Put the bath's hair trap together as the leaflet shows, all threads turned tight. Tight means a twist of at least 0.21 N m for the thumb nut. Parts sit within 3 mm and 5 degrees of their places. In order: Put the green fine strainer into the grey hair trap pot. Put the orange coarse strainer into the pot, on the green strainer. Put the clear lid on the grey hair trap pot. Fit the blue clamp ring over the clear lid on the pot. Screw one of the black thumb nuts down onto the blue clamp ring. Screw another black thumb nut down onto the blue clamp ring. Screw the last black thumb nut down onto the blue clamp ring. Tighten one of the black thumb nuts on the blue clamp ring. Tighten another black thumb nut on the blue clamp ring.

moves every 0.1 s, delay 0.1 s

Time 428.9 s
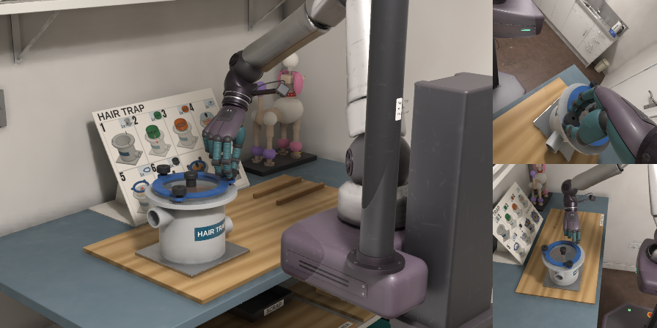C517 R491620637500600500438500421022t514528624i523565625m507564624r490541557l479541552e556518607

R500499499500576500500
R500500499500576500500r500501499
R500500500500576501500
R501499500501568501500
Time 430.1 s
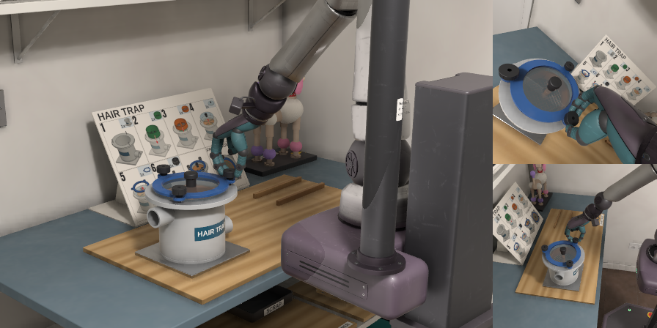C517 R491621637501600499425501566021t515528624i523566625m506564624r490543556l478541551e553507573

R499499500500518501500
R499499500500517501500
R499500500500516500500
R500500500501516500500
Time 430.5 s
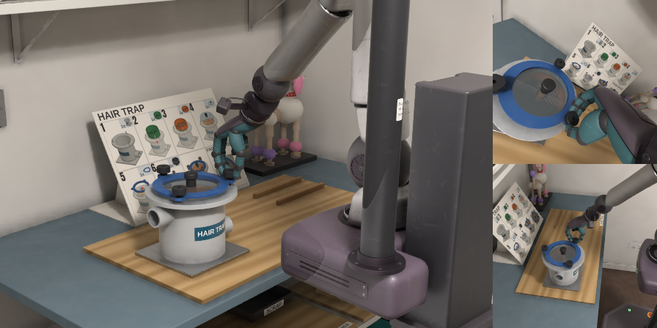C517 R491621636500600499439501579021t514529624i523566625m506564625r490543556l478541551e550506569

R500499501501516500500
R500499501501516500500
R499499501500516500500
R499499501500519500500
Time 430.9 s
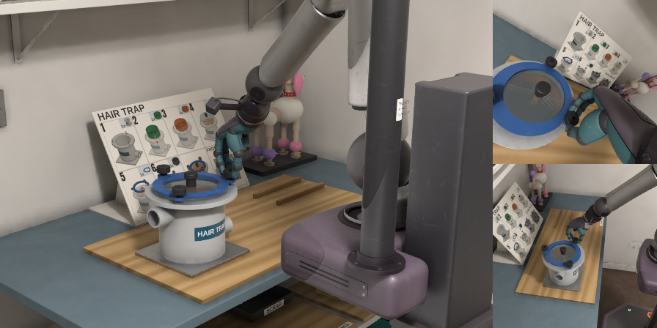C517 R491621636500600499453501588021t515529624i523566625m506564625r490543556l478541551e546507565

R499500501500530500500e482503491
R500499501501542500500
R500499501501555500500
R500499502502564500500t503513497i500494499
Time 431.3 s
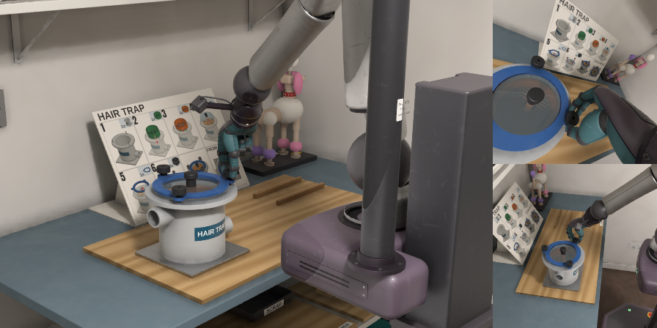C517 R491621636500600499485501599021t515529624i523566625m506564625r490543556l478541551e540508562

R500499501501570500500
R500499501501573500500
R501500500500574500500t503515496i499496499m500497499
R501500500500575500500t503516496
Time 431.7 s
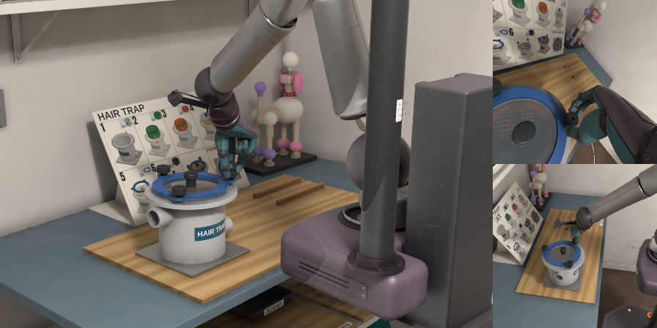C517 R491620636500600500556500583022t514527624i524564625m506563625r490543556l478541551e521515560

R501500500500575500500
R501500500500575499500
R501500500499575500500
R501500500499575500500
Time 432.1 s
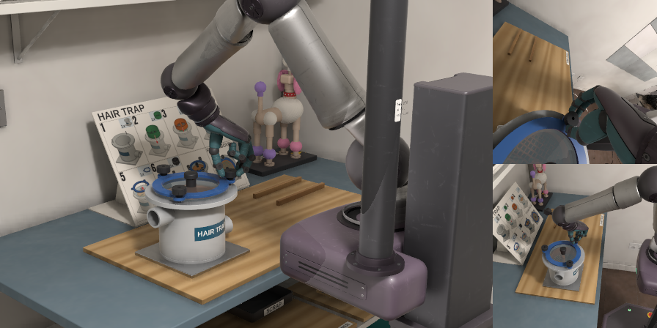C517 R491620636500600501599500516021t514528624i523565625m506564625r490543556l478541551e503525566

R501500500499575500500
R502500500499574500500
R502500500499562500500
R502499500499541500500
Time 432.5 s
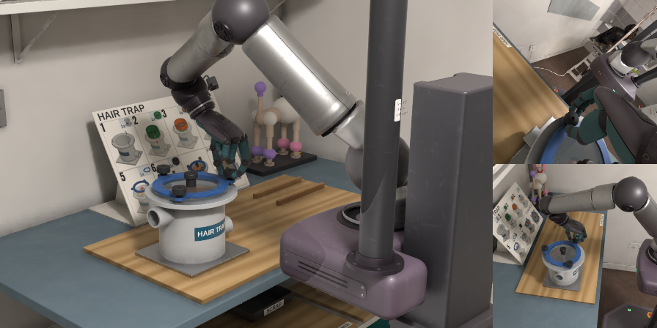C517 R491621636500600501580500439021t514528624i523565625m506564625r490543556l478541551e496533577

hold
hold
hold
hold
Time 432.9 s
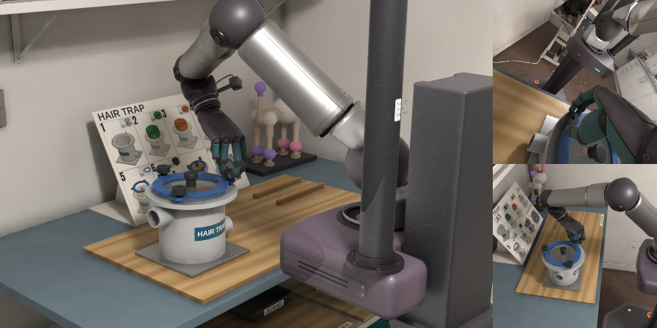C517 R490620636500600500562500421021t514528624i523565625m506564625r490543556l478541551e496534580

R502500499500496500500t503511497m500498499
R503500499500488500500t501504500i500499500m500499500
R503500499500469500500t500499500i500501500m500501500
R503500500500451500500t500497500i500503500m500503500
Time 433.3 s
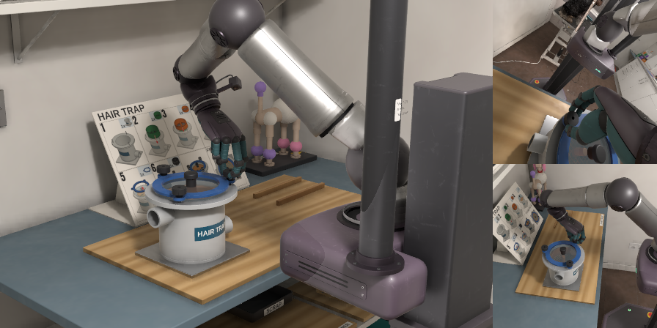C517 R491620636500600500567500425023t515527625i523566625m506564625r490543556l478541551e496533578

R502500500500437500500t499496499i500505500m500506500
R501499500500430500500t500495499i500505500m500507500r500498504l500499502
R501499501500428500500l500498505
R501499501500427500500m501502500r500498507l500499504
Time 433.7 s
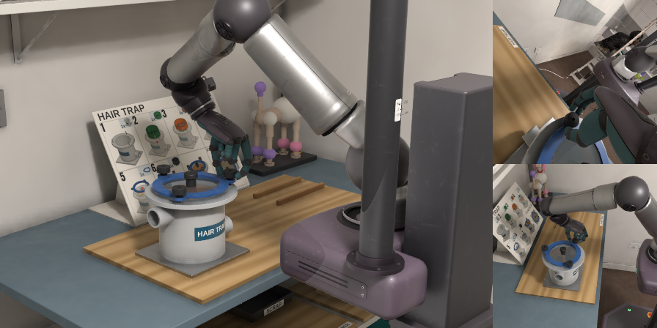C517 R491621636500600500598500482034t514522624i523571625m506571625r490542558l478541552e501527568

R501499501500427500500t500500501
R500499500500426500500r500500504l501500502
R500499500501426500500r500500502
R500500500501427500500r500500502l500500502
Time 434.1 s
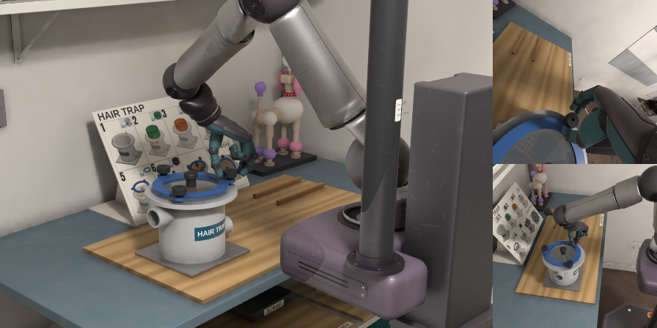C517 R491620637500600499582501557036t515521625i523572625m506572625r490540564l478540557e516517560

R500500500501427500500r500500502l500500502
R499500499500428500500
R499500498500434501500
R500500498500441501500l500499501
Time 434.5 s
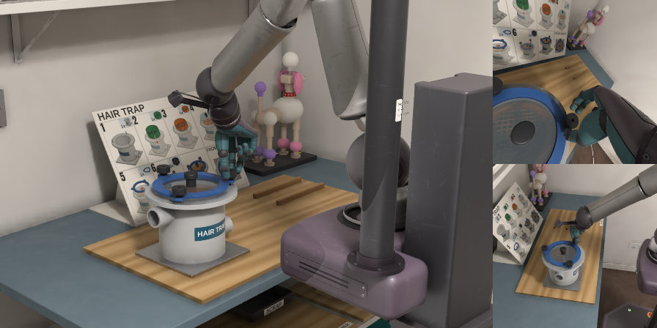C517 R491621637501600499517501599036t515521625i523572625m507572625r490540566l478540559e535509561

R500500498500449501500
R501499499501460501500
R501499500501471501500l501500500
R501499500501478501500
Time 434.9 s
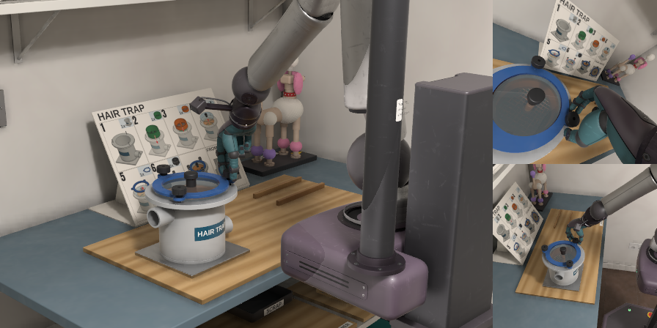C517 R491621637501600499463501593036t515521625i523572625m507572625r490540566l478539560e545507565

R501499500500482500500
R501499500500483500500
R501499500500483500500
R501499500500483500500
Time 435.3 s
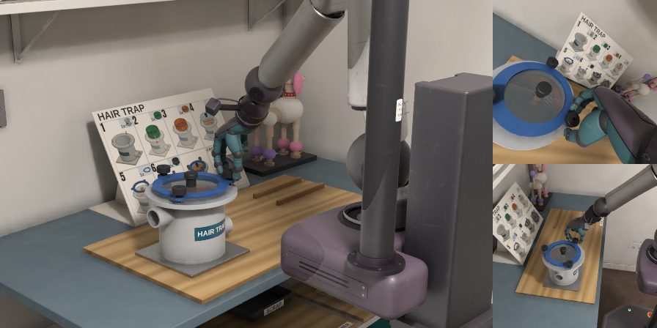C517 R490621637501600499445501583036t515521625i523572625m507572625r490540566l479539559e549507568

R502499500500483500500
R502499501500482500500
R501499500500481501500e509500512
R500499500500479501500
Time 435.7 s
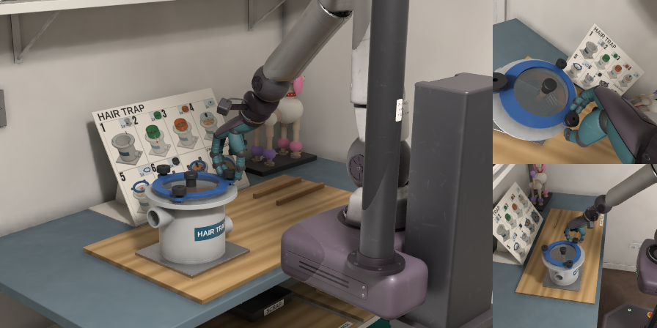C517 R491621637501600500430501571036t515521625i523572625m507572625r490540566l479539559e553507572

R499499500500477501500
R500498500500477501500
R500499500500476501500
R500499500500473501500
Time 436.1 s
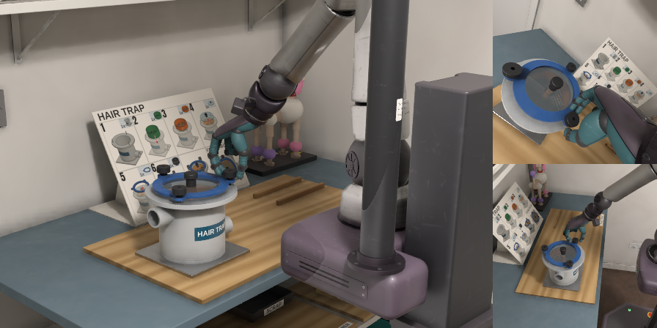C517 R491621637501600499415501553036t515521625i523572625m507572625r490540566l479539559e555507576

R500499500501460501500
R500499500500446500500
R501499500500435501500
R502500500500435500500
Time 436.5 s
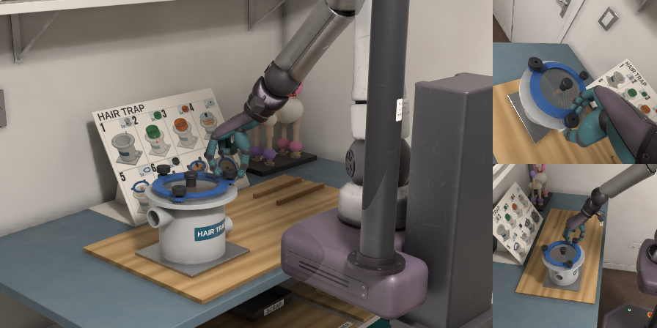C517 R490620636501600500401501510036t515521625i523572625m507572625r490540566l479539559e555509587

R503500500500452501500
hold
hold
hold
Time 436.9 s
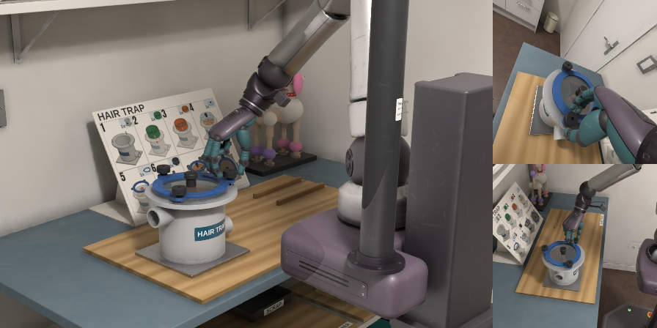C517 R490621637500600500408500461036t515521625i523572625m507572625r490540566l479539559e555513597

hold
Rt500503499
Rt500507499i500496500m500496500
hold
Rt500501500i500496500m500496500
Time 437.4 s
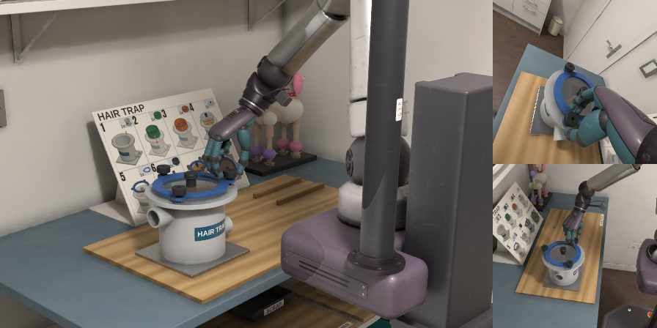C517 R490621637500600500408500460030t515525624i523570625m507570625r490540566l479539559e555513597

Rt500498500i500496500m500496500
Ri500496500m500496500
Rt501505499i500499500m500499500
Rt501512498i500498499m500498499r500500497l500500498
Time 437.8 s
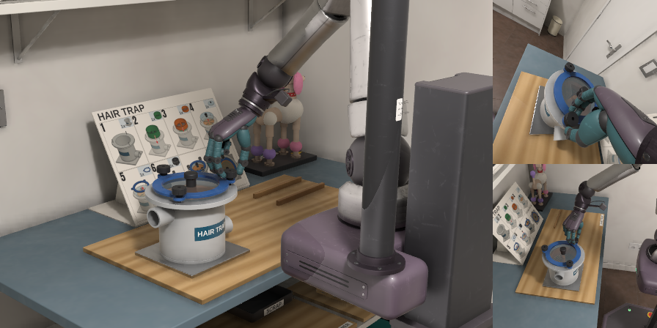C517 R490621637500600500408500460026t515524624i523565625m506565625r490540566l479539559e555513597

hold
R501500499500513500500t501508498m500499499r500500497l501500497
R500500498500535499500t501508498i499497499m500498499r500500497
R500499498500555499500t501509498i499496499m499497499r500500497l501501497
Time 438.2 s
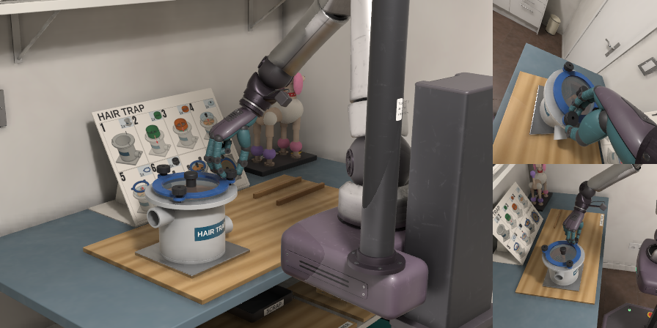C517 R491621637500600500404500471024t515526624i524565625m507565624r490540562l479539556e555512594

R500499498500567499500t501511498i499496499r500500497
R501499499500562500500t502513497m500496499r500500497l500500498
R501499500501549501500t503514497i500496499l500500498
R501499500501536501500t504515496i500495499m500495498r500501497l500500498
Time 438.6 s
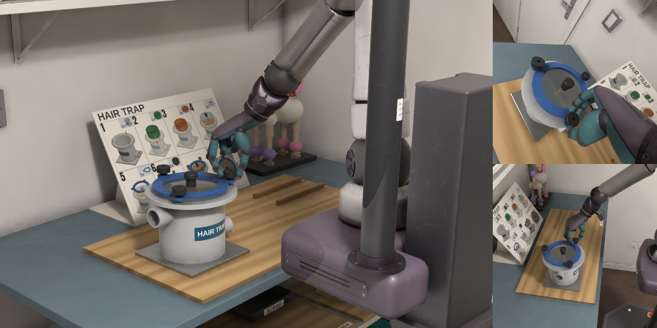C517 R491621636501600499407501536023t513527624i523564624m506565625r491540559l479540553e555508580

R501499500501529500500t505514497m500494498l500501498
R501500500500526500500i499495499
R501500500500525500500r499501499l500501499
R501500499500523500500
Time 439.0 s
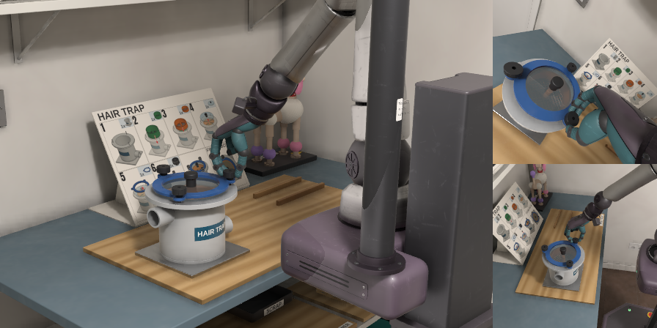C517 R491621637501600499422501562022t514527624i524565625m507565625r490541557l479541551e554507574

R500500499501521500500
R500500499501519500500r500501499l500501500
R500500500501519500500
R500500500500519500500e489500489
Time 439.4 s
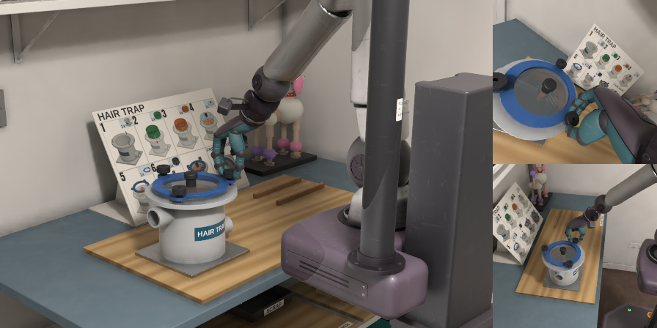C517 R491621636501600499438501578022t514528624i524565625m507565625r490542556l478542551e550507569

R500500500500519500500
R500499500500519500500
R500499500501519500500
R501500500501526499500
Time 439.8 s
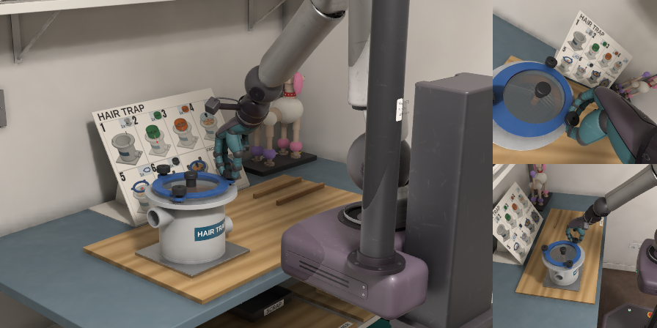C517 R491621636500600499455501589022t514528624i524565625m507565625r490543556l478542551e547507566

R501499500501535499500
R501499501501543499500
R501499500501535500500
R501499500501522500500
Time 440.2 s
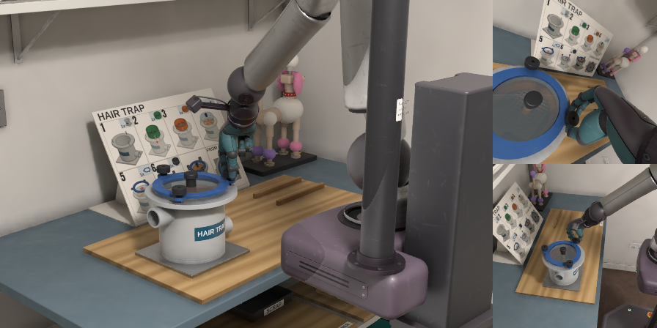C517 R491621636501600499492501600022t514528624i524565625m507565625r490543556l478542551e540508563

hold
hold
hold
hold
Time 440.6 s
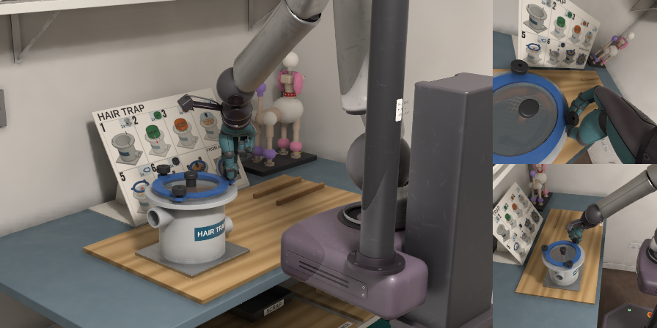C517 R491621636500600500500500600022t514528624i524565625m507565625r490543556l478542551e538508563

R501500500500509500500t505517495i498492498m499491497
R501500500500518500500t506527490i498487496m499486494r500500501
R501500500500529500500t506533487i498484495m499484493
R501499500500536500500t506534486i498483494m499483493r500501500
R501499500500540500500
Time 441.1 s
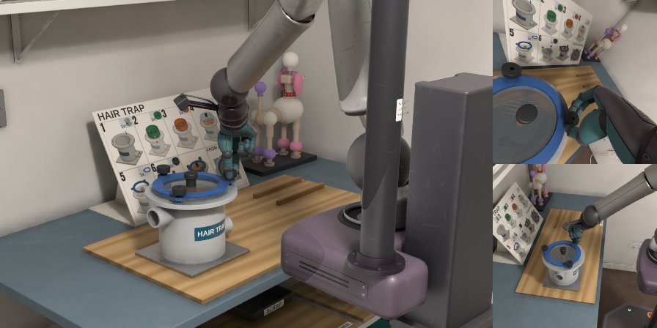C517 R491621636500600499520500598021t515528624i524564625m506564625r490542557l478542551e532510562

R501499500500542500500
R501499500500542499500
R502499500500542500500
R502499500500542500500
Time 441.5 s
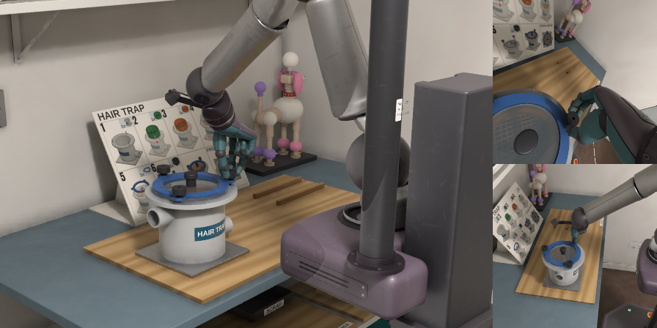C517 R491621636500600500561500579020t513529624i525563625m505564625r490543556l478542551e521514561

R502499500500542500500
R502499500500543500500
R502499499500543499500t511534486i496484494
R502499499500543500500
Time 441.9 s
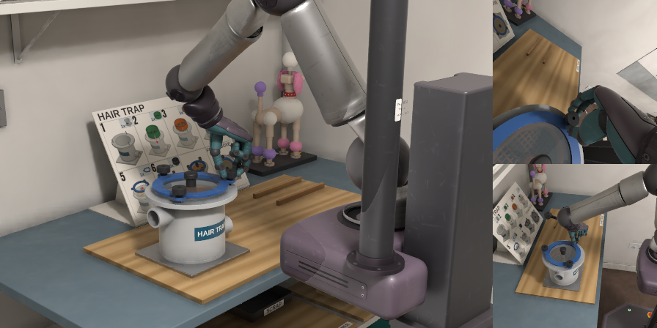C517 R491621636500600500590500544019t511529624i525563625m505564625r490543556l478542551e510520564

R502499499500542500500
R502499499499542500500
R502499499499540500500
R502499499499530500500t514533486i496483494
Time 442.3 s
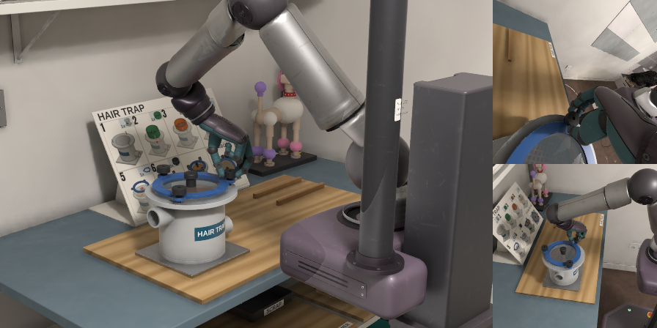C517 R491621637500600500600500499019t510530624i525563625m505564625r490543556l478542551e502526569

hold
R502499498
Rt517531487
Rm500487493
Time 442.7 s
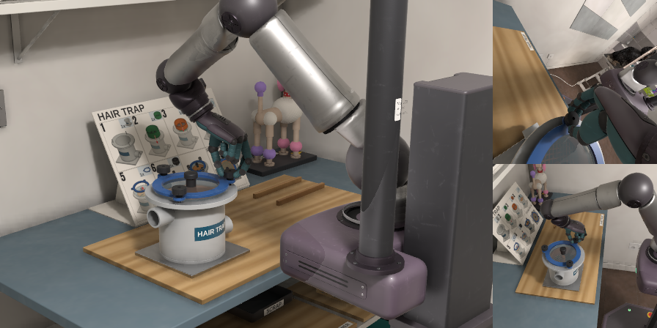C517 R491621636501600499598499480018t510530624i525563625m505562624r490543556l478542551e501528571

Rt515530487i495483493m500488494
Rt515529488i496484494m500489495
Rt512522493i497487496m500492497
Rt504508499i500495499m500497499
Rt500499500i501501500m500501500
Rt500497500i501503500m500503500
Rt501496500i500505500m500505500
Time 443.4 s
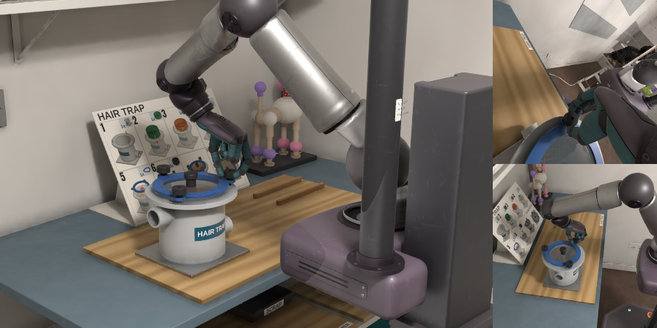C517 R491621636501600499598499479022t510527624i525565625m506563625r490543556l478542551e501528571

Rt503491500i499509500m500511500r500498504l501498502
Rt503493500i499506500m500509500r500499504l500499503
Rt503496500m500505500r500498506l500498506
Rt502500500r500500504
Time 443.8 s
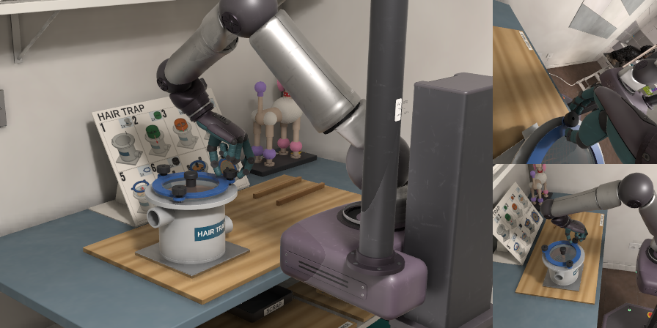C517 R491621636501600499598499479039t514519624i524573625m506573625r490542560l478540554e501528571

Rl500500503
Rm500500501r500500502l501500502
hold
hold
R502500500500495500500t500503500i499498500m500498500r500499502l500500501
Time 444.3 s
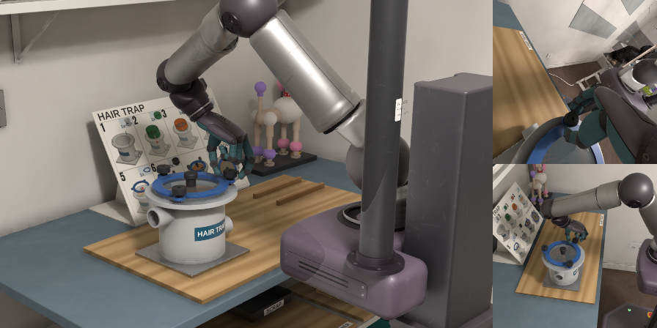C517 R491621636500600499598499479039t515520624i524573625m506574626r490541565l479539559e501528571

R502500500500488500500t501510498i499495499m500495498r500499500l500500499
R502500500500474500500t500504499i500498499m500497499r500499501l500500501
R502499500500460500500t500498500i500501500m500501500
R502499500500449500500t499496501m500502501
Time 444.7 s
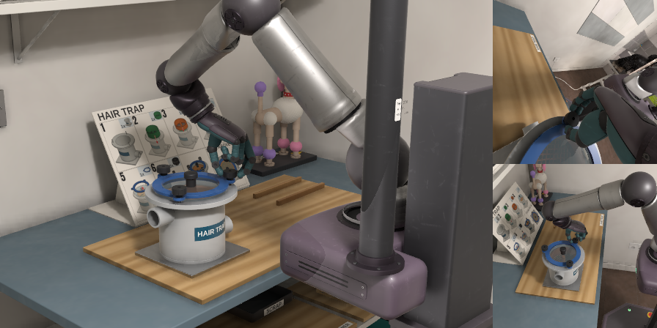C517 R491621636501600499600499501031t515524623i524570625m506571625r490540566l479539559e503525568

R501499500500444501500
R501499500500442501500
R500499500500445500500
R500499499500460500500
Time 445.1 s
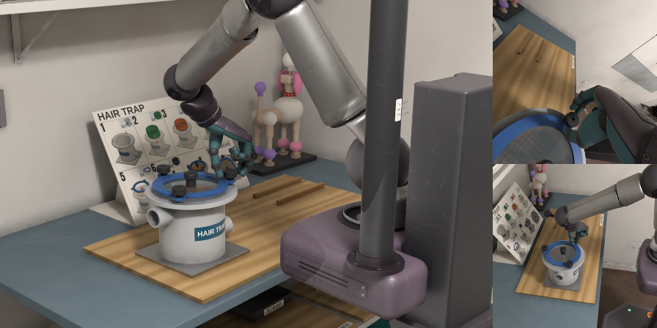C517 R491621637500600499581500559035t515521624i523572625m506572625r490540566l479539560e515517562

R500500499500477500500
R501500500
hold
hold
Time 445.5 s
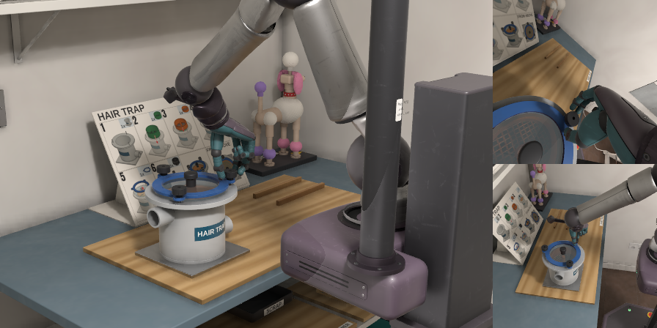C517 R491621636501600499567500574036t515521624i523572625m506572625r490540566l479539560e520515561

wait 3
R502499500
hold
hold
Rt500511500i500489500m500489500
Rt501509499i500497500m500496499r500500499l500500499
Rt500504500i500497500m500497500r499500500l500499500
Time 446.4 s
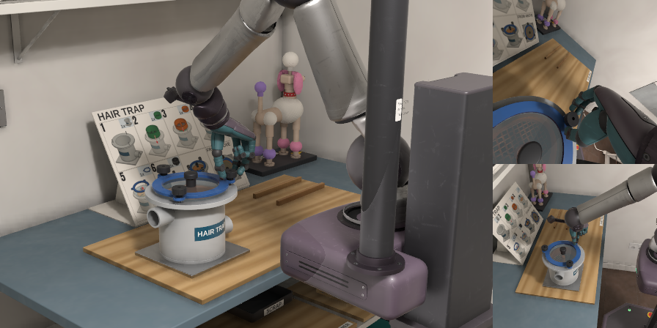C517 R491621636501600499567500574024t515527625i524566626m506566625r490540566l479539560e520515561

Rt501505499i500496499m500497499
Rt502518495i499489498m500490497r500501498l500500498
Rt503531488i498484495m499485494r500500497l501500497
R502499501501504500500t504535485i497483494m499484493l501501497
R503499501501512501500i497483494r500500497l501501497
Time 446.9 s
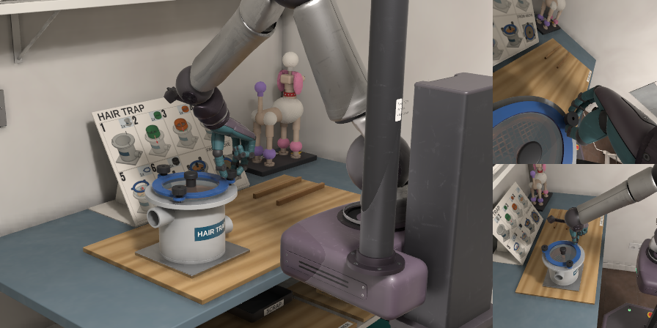C517 R491621636500600499567500574021t515529624i524565625m506564625r490540563l479539557e520515561

R503499501501515501500r500500497
R503499501501513501500l500500498
R503499501500514500500r500501497l500500498
R504499500500521500500
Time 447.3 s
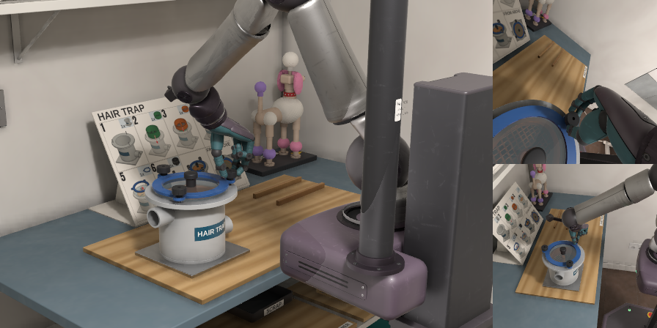C517 R491621637500600500577500564020t512529624i524564625m506564625r490540560l479540554e516517561

R504499500500529500500t508534485r500501497l500501498
R504499500500535500500
R503498500500537500500
R504498500500538500500t513533486r500501499l500501499
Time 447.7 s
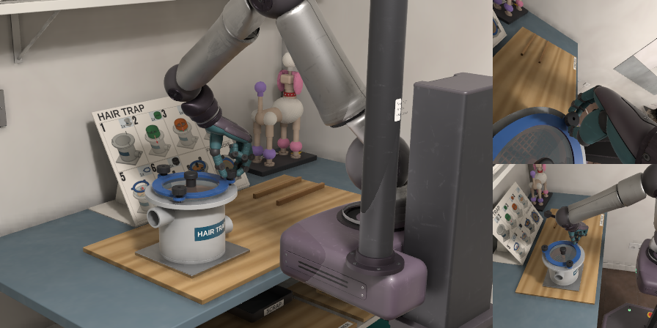C517 R491621637500600501592500539018t508530623i524563625m506564625r490541557l478541552e509521564

R503498499499537500500
R503498499499537500500t517532487r500501499l500501499
R502498499499532500500t520531488i498488496r500501499
Rt521530488m499486494
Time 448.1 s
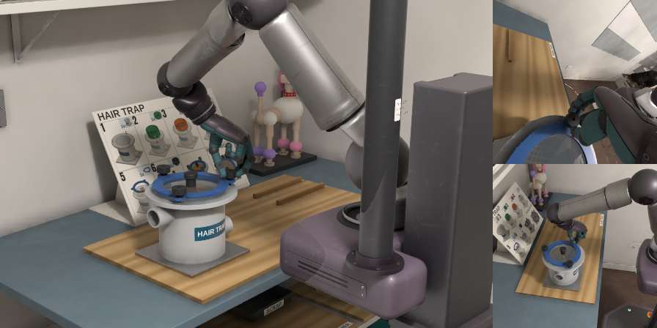C517 R491621637500600501600500501017t504530623i524561624m506564625r490542556l478542551e503526568

Rt522529489i497489496
R502498501500505501500t522527490m500489496
Rt522525491i496489496m500490496
Rt522523492
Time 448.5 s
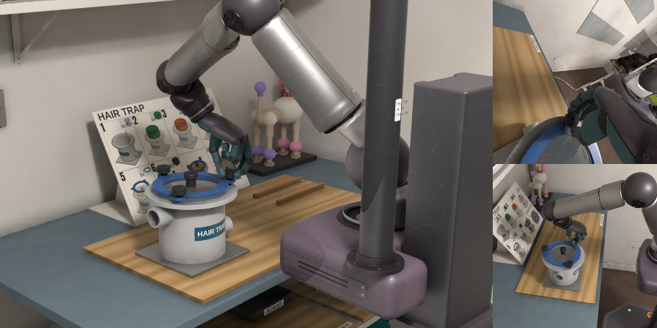C517 R491621636500600500599500489017t505531623i525562625m506563624r490543556l478542551e502527569

Rt514518495i497491497m499493497
Rt506506499i499497499m500498499
Rt500499500i500501500m500501500
Rt501497500i500503500m501503500
